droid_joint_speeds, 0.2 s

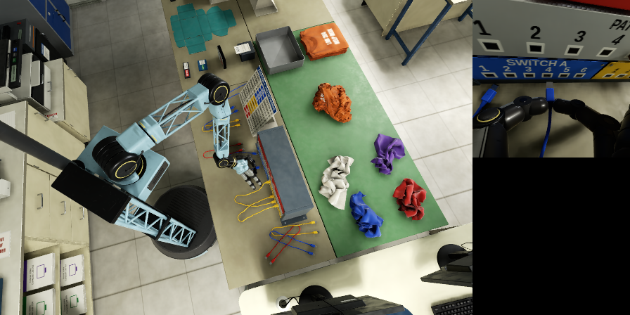R joints 18 89 -15 111 20 -56 111, 486 -409 49, 37 -62 -69, -79 -60 12, 6, tips 0 -17 158, 30 129 153, 0 13 160, -30 126 155. Torso joints 866. Camera -26 -639 1659, 30 22 -93, 48 -88 -5

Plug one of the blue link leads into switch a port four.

[0.13, 0.11, 0.03, -0.03, -0.21, -0.43, 0.19, 1.00, 0.000, 0.000, 0.000, 0.000, 0.000, 0.000, 0.000, 0.000, 0.000, 0.000, 0.000, 0.000, 0.000]
